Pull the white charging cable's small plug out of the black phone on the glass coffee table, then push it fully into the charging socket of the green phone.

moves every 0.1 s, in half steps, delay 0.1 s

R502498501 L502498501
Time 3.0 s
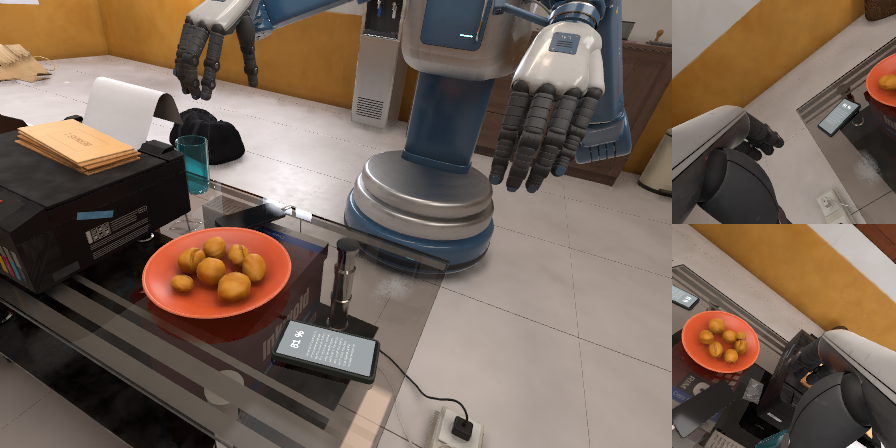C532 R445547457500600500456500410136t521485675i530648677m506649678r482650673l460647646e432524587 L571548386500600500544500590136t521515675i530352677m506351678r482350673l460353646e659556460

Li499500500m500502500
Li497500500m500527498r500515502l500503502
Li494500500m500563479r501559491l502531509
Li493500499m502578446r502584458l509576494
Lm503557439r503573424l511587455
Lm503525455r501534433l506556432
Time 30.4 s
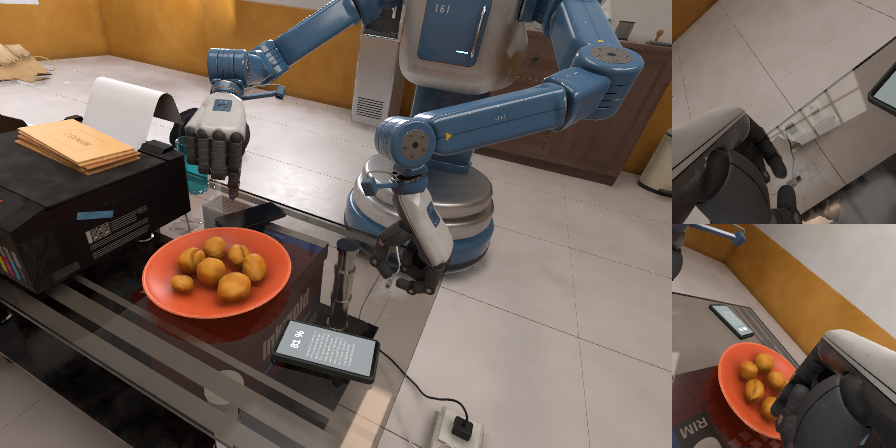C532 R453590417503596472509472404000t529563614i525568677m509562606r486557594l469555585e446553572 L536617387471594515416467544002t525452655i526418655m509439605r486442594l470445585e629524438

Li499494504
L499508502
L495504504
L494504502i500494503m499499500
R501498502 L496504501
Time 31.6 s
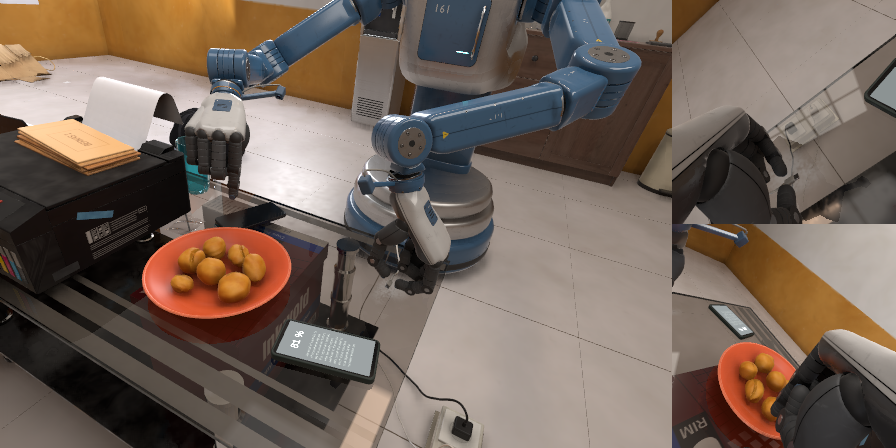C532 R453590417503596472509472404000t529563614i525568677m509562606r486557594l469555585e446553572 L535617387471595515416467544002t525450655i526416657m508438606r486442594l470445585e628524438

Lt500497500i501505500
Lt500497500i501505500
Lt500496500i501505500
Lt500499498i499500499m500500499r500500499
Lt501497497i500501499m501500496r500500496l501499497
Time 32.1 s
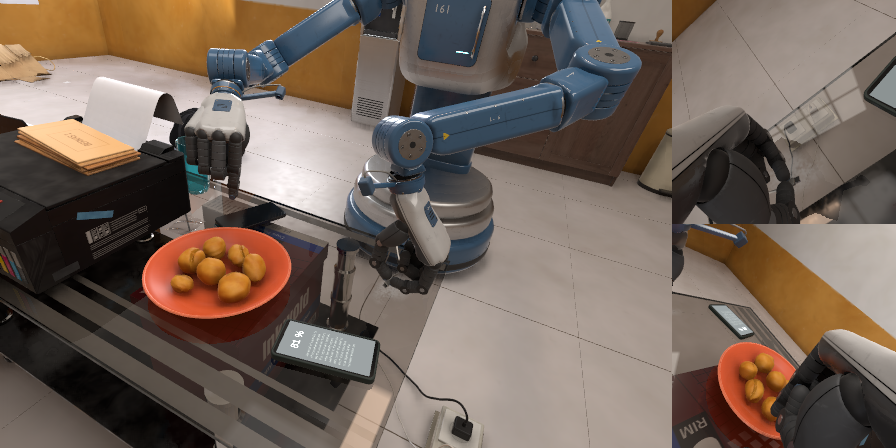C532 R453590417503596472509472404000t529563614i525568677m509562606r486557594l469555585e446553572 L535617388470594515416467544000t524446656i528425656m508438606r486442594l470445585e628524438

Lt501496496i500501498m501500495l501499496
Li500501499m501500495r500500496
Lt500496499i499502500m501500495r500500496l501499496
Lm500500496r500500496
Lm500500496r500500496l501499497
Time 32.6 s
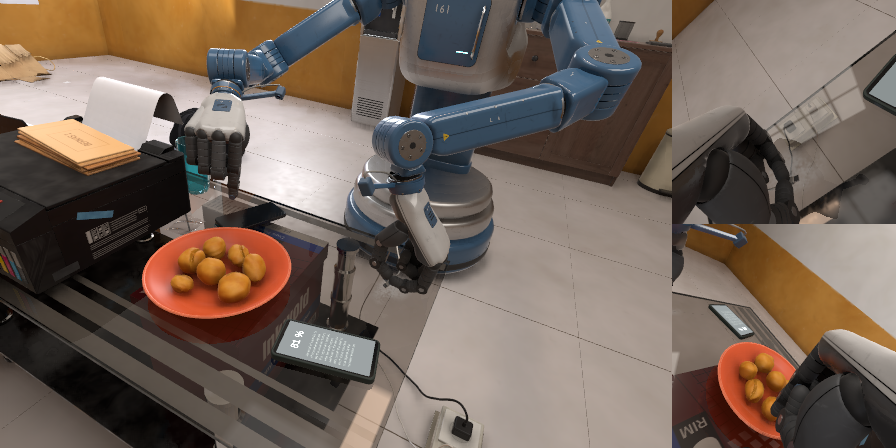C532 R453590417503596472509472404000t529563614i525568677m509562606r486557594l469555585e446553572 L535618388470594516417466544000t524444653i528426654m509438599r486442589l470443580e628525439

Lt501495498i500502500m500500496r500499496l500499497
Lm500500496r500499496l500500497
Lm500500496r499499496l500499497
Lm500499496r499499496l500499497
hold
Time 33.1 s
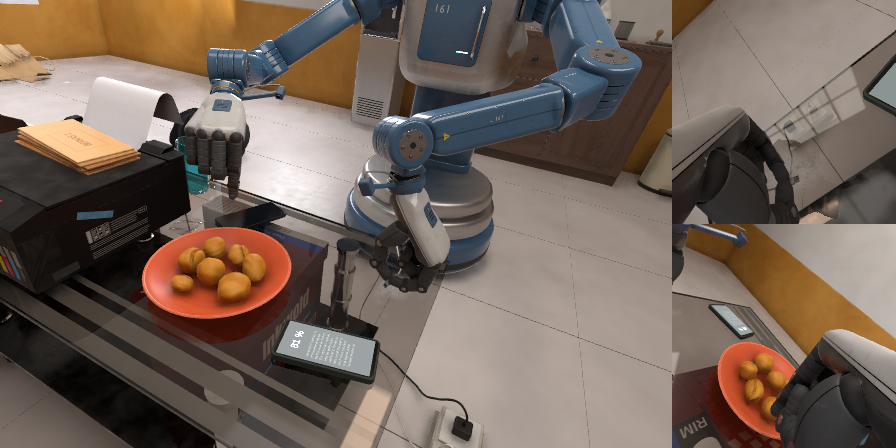C532 R453590417503596472509472404000t529563614i525568677m509562606r486557594l469555585e446553572 L535617388470594516417466544000t524445654i527427655m509438593r486442583l470442575e628525439

Lm500498498r500498498l500499498
Lm500499498
Lr500498499
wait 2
L501496502495502491500t501496498i500501500m500500502r499500501l500500501
L499492502491506482500t500500499i499496501m500499505r500501502l501501502
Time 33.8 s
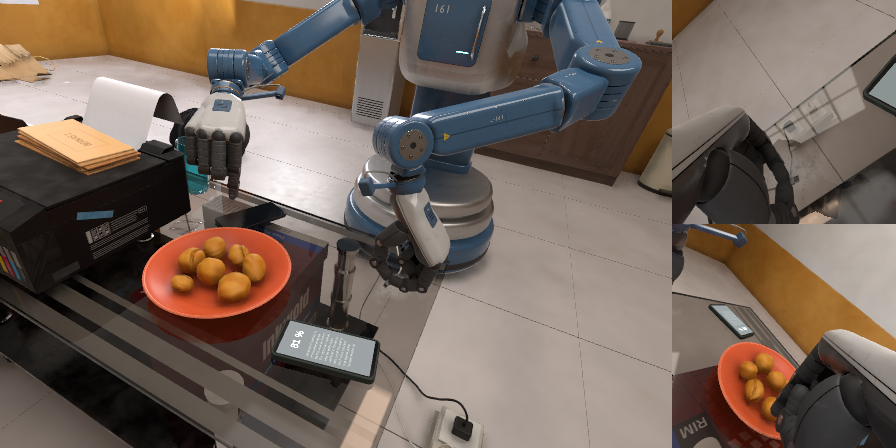C532 R453590417503596472509472404000t529563614i525568677m509562606r486557594l469555585e446553572 L535617388470594516417466544000t524445654i527427655m509436589r486439580l469441572e628525438

L497490505487508477500t500505500i498490502m500501512r500503509l501503506
L497492503487508477500t500507501i498489502m500501509r500502507l501503510
L499498502491506484500l501502509
L499502502m499500503r500500503
L502504501m499500503r500500503
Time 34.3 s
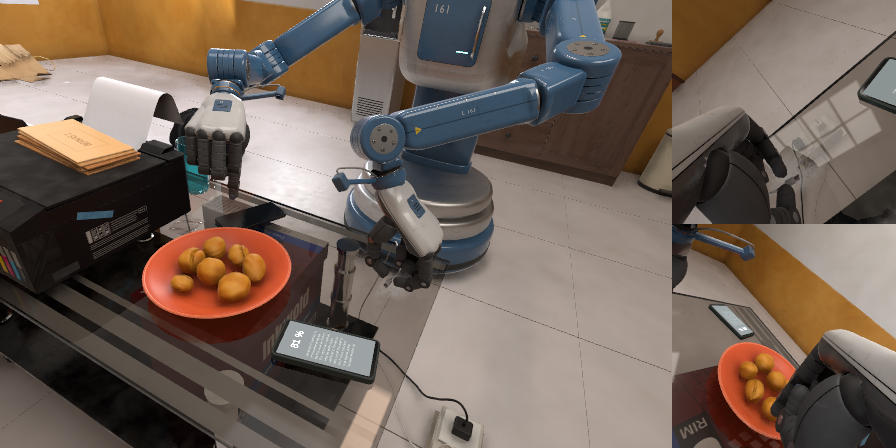C532 R454590417503596472509472404000t529563614i525568677m509562606r486557594l469555585e446553572 L535617388487599508415484551003t524451655i525415657m509437599r486442588l470444583e620523440

L501502502r500500503l500501502
L500500500i500500499m500500503r500500503
Lm500500503r500500503
Lr500501502l501500500
Li500501500m500500502r500501502
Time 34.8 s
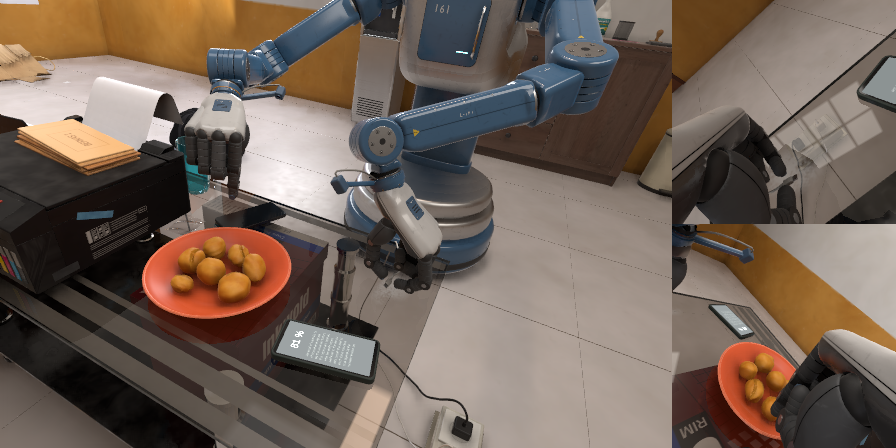C532 R453590417503596472509472404000t529563614i525568677m509562606r486557594l469555585e446553572 L535618388487599508415484551004t524451655i525414657m509438604r486442593l469445585e619523441

L502498501
hold
hold
hold
L502498501
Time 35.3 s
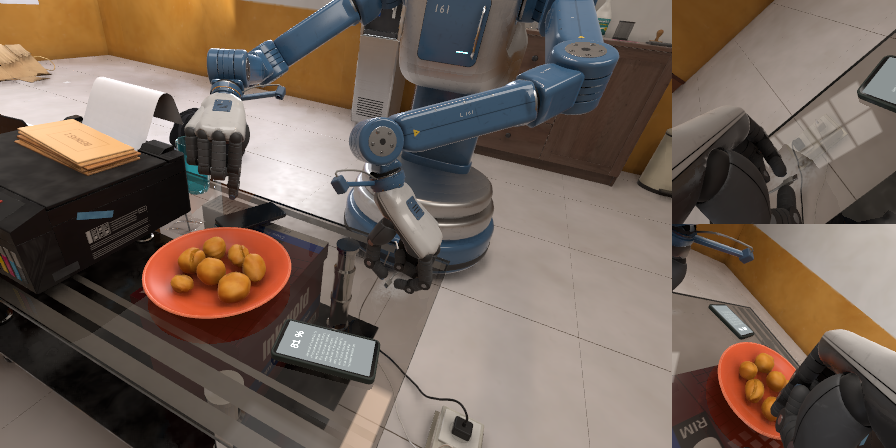C532 R453590417503596472509472404000t529563614i525568677m509562606r486557594l469555585e446553572 L535618388487599508415484551004t524451655i525415657m509438605r486443594l470445585e619523441

hold
hold
hold
L501500502
L502502501e486500502
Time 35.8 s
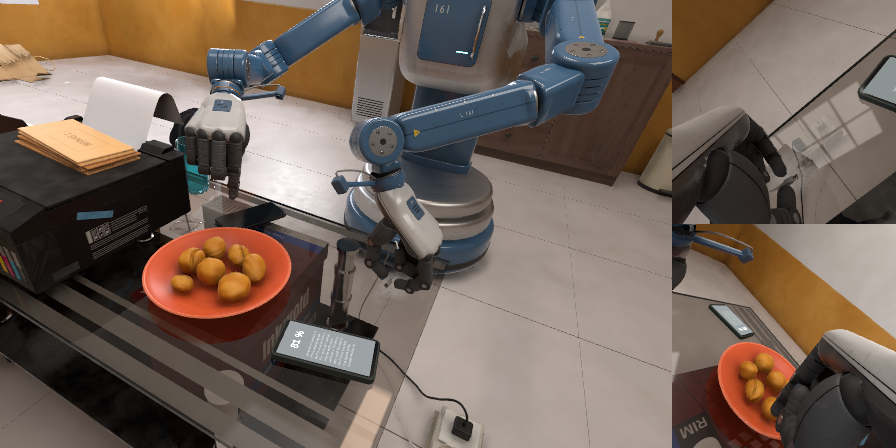C532 R453590417503596472509472404000t529563614i525568677m509562606r486557594l469555585e446553572 L535618388487599508415484551004t524451655i525415657m509438605r486443594l470445585e619523441

L502504499
L502506499
L501506502500500500500
hold
L501504502
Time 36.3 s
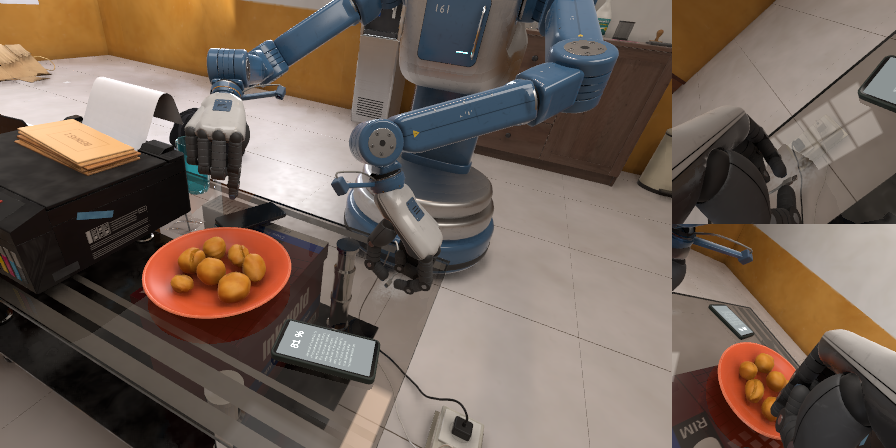C532 R454590417503596472509472404000t529563614i525568677m509562606r486557594l469555585e446553572 L536618388487599507415485551003t524451655i526416656m509438605r486443594l470445585e619523441

hold
Li499498502
L501502504
L504498505
L504496505
Li500498502
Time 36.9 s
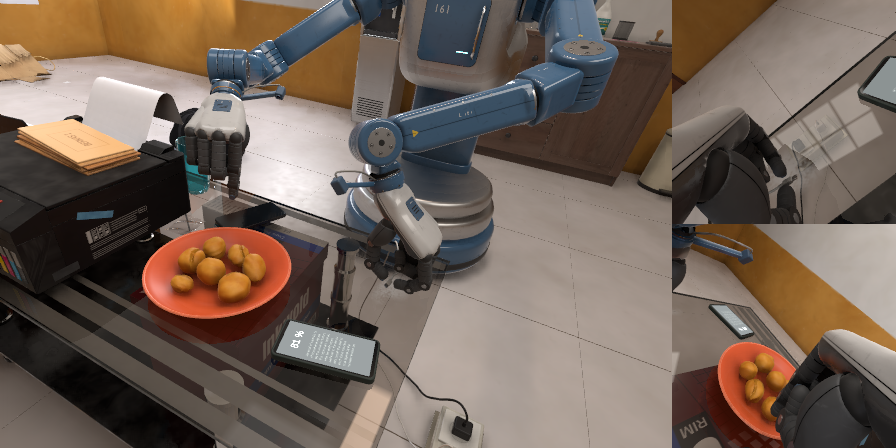C532 R453590417503596472509472404000t529563614i525568677m509562606r486557594l469555585e446554572 L535618388487599507415485551003t524451655i525416656m509438605r486443594l470445585e619523440

hold
Lm499500500
Li499499501m500500501
Lt500498500i500502500
Lt500495500i500506500
hold
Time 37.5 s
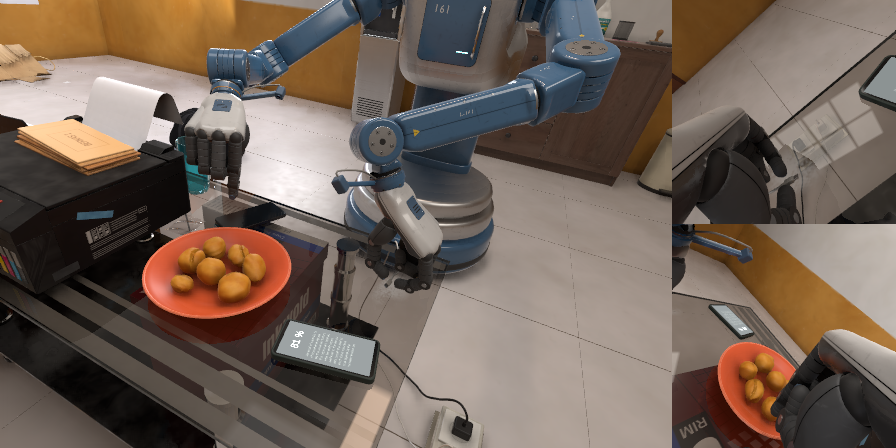C532 R453590417503596472509472404000t529563614i525568677m509562606r486557594l469555585e446553572 L536618388487599508415485551003t524451655i525415657m509438606r486443594l470445585e619523440

Lt500496499i500506499
Lt500497500i501506500
Lt500497500i500501500
Lt500501500i500502499m500500499
Lt501498498i501504497m500500497r500500497l500499498
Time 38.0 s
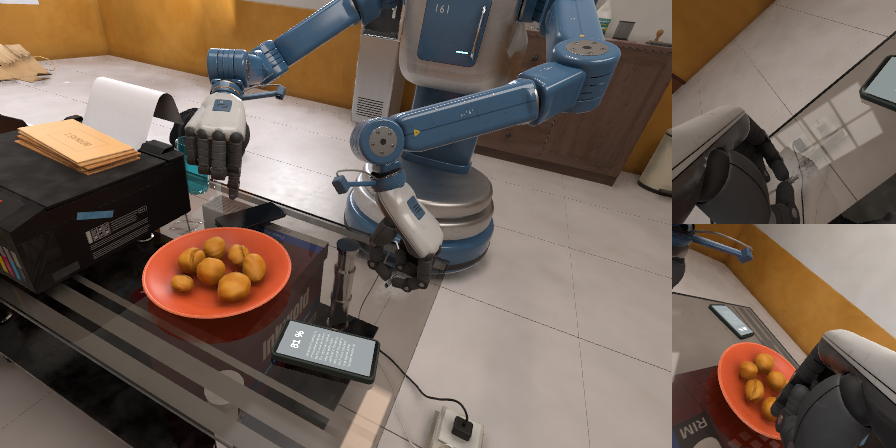C532 R454590417503596472509472404000t529563614i525568677m509562606r486557594l469555585e446553572 L536618388487599508415485551000t524446655i526421658m509438606r486443594l470445585e619523440

Lm500501495r500500496l501500496
Lt501496498i501505498r500500496
Lm500500495r500500496l501499496
Lt500495498i501506497m500500495r500500496l501499496
Lr500500496
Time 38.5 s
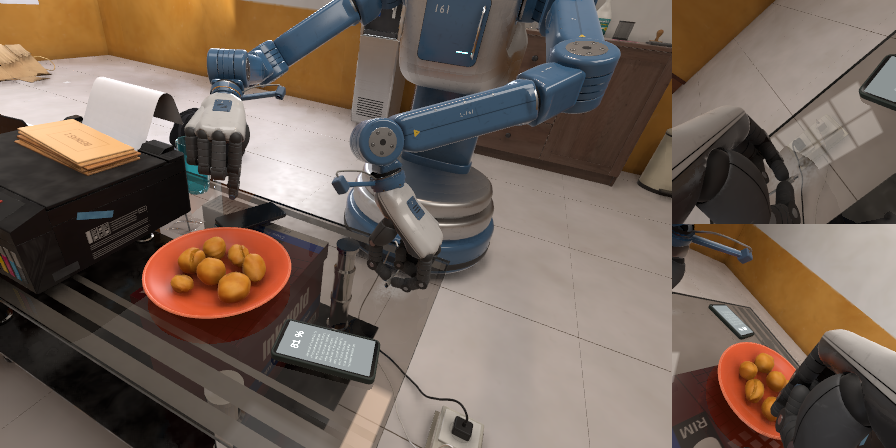C532 R453590417503596472509472404000t529563614i525568677m509562606r486557594l469555585e446554572 L536618388487599508415485551000t525446654i526422657m509439599r486443589l470444580e619523440

Lm500500496r500499496l500499497
Lm500500496r500499496l500499497
hold
Lm500500496r499499496l500499497
hold
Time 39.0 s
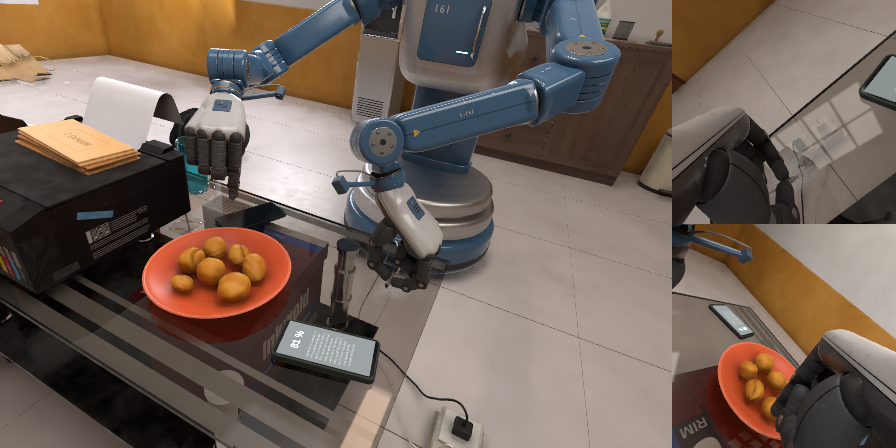C532 R453590417503596472509472404000t529563614i525568677m509562606r486557594l469555585e446554572 L536618388487599508415485551000t524446654i526422657m509439593r486443583l470443575e619523440

Lm500499497r499498498l500499498
hold
Lm500498498r500498499l500499499
hold
Lt500498499i500503498m500499500
Lt500501500i500501500m500501501r500501500l500501501
Li500499500
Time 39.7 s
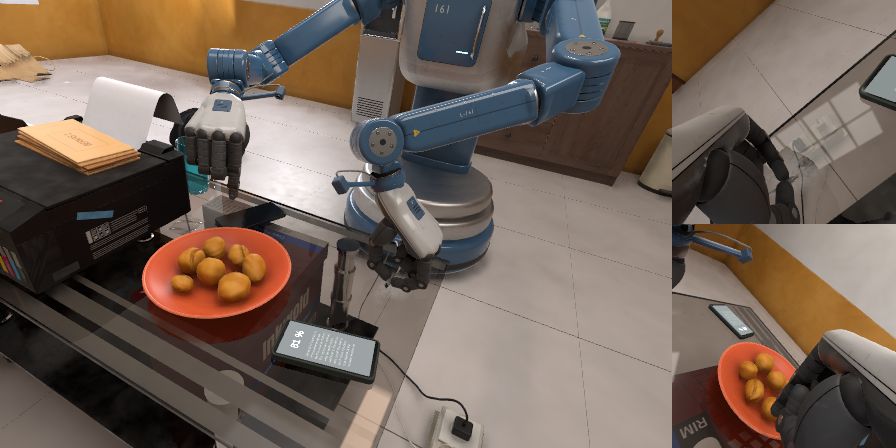C532 R453590417503596472509472404000t529563614i525568677m509562606r486557594l469555585e446553572 L536618388487599508415485551000t524446654i526422657m509436589r486440580l469441573e619523440

Lt500501500
Lt500501500i500498500l501500500
Lt500502500i500498500
Lt500505500i499494500m500500501r500500501l501500500
Lt500509500i498488499m500501507r500503504l501503504
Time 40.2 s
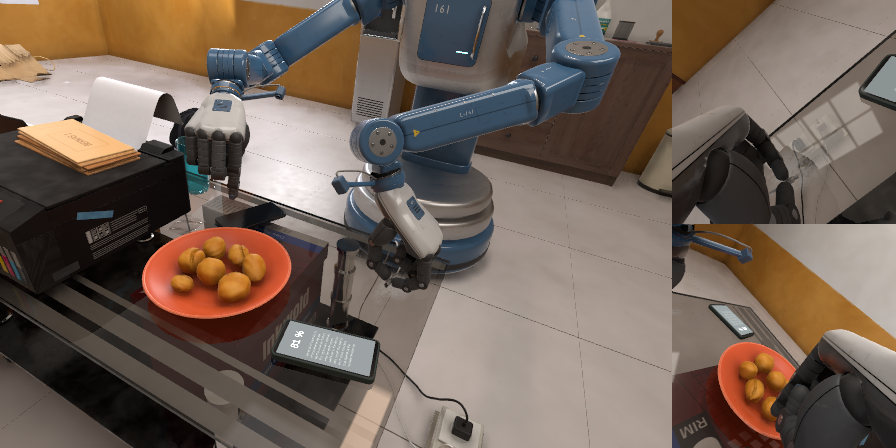C532 R453590417503596472509472404000t529563614i525568677m509562606r486557594l469555585e446554572 L536618388487599508415485551000t524447654i526421657m509438590r486441581l469442573e619523440

Lt500511501i498484499m500502510r500502508l501503508
Lt500507501i498486499m500501510r500501506
Lm499499508r500501505
Lm499499505r500500503l501500503
L501498502i500499501m500499504r500500503
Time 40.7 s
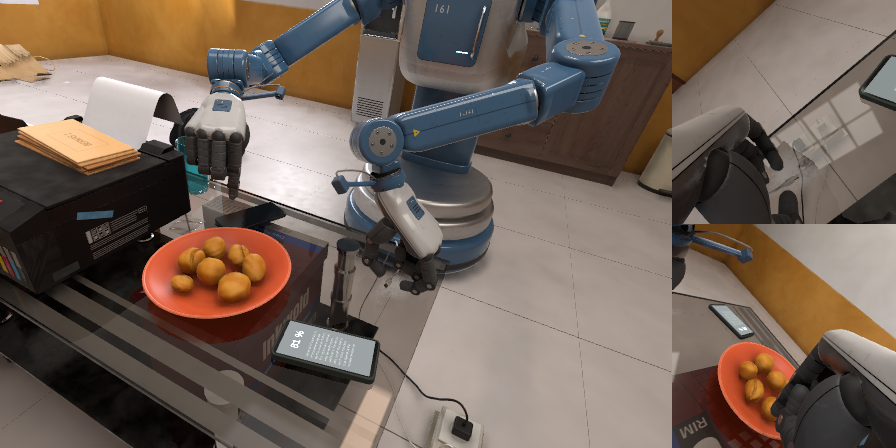C532 R453590417503596472509472404000t529563614i525568677m509562606r486557594l469555585e446553572 L536618388487599508415485551016t524459655i524403655m509439602r486443588l469445581e619523440

L501494502i500501501m500500502r500500503l500500503
L497490503i500502501r500500503l500500502
L493486504i500504501
L490488507i500505500r500499502
L490492507
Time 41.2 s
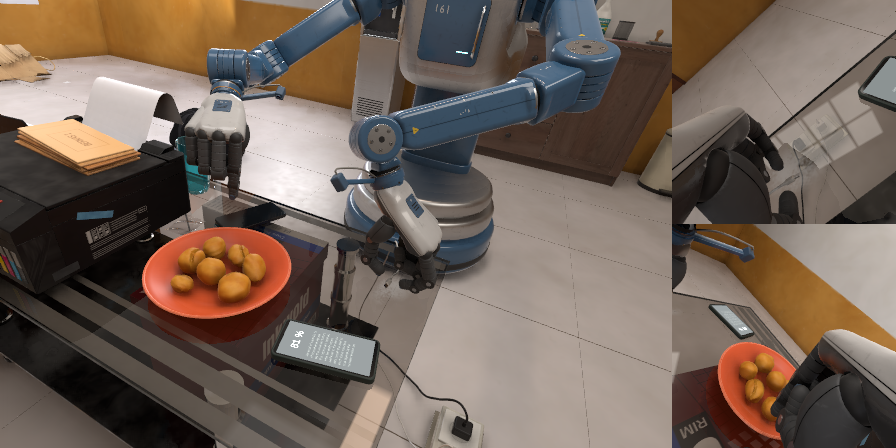C532 R454590417503596472509472404000t529563614i525568677m509562606r486557594l469555585e446554572 L535617389487599508415485551016t524459655i524404657m509438605r486444593l470445584e619522440

L492498507
L492500507
L492500507i500501500
L492498507
L493496506
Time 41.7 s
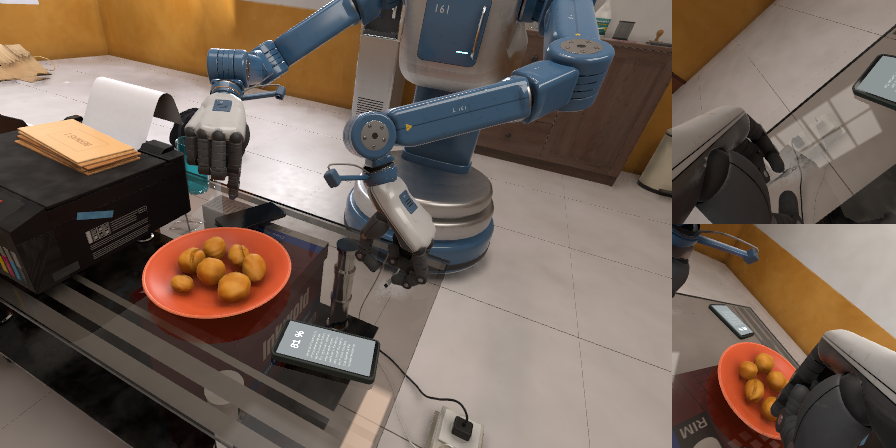C532 R453590417503596472509472404000t529563614i525568677m509562606r486557594l469555585e446554572 L532616390487599508415485551014t524459655i524407657m509439605r486443594l470445584e616522441

hold
hold
hold
hold
L499498502
